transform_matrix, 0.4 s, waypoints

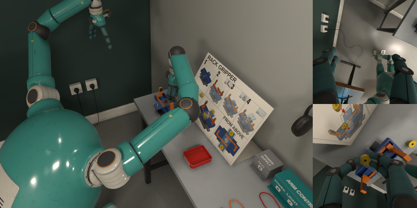R 606 -42 89, -1 0 -100, -93 -38 1, 20, tips 0 -19 146, 12 18 146, -12 17 146. L 491 360 270, 0 0 -100, 0 -100 0, 126, tips 0 75 145, 12 -74 147, -12 -74 147. Base. Camera -137 -699 946, 51 53 -68, 72 -69 0
right matrix: 0.378 -0.926 -0.010 0.606 -0.926 -0.378 0.005 -0.042 -0.008 0.007 -1.000 0.089; gripper: 0.020; thumb: 0.000 -0.019 0.146; index: 0.012 0.018 0.146; middle: -0.012 0.017 0.146
left matrix: 1.000 0.000 0.003 0.491 0.000 -1.000 -0.002 0.360 0.003 0.002 -1.000 0.270; gripper: 0.126; thumb: 0.000 0.075 0.145; index: 0.012 -0.074 0.147; middle: -0.012 -0.074 0.147
base: 0.000 0.000 0.000

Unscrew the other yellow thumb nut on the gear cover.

right matrix: -0.366 -0.930 -0.011 0.605 -0.931 0.366 0.005 -0.044 0.000 0.012 -1.000 0.089; gripper: 0.027; thumb: 0.000 -0.022 0.146; index: 0.012 0.021 0.146; middle: -0.012 0.020 0.146
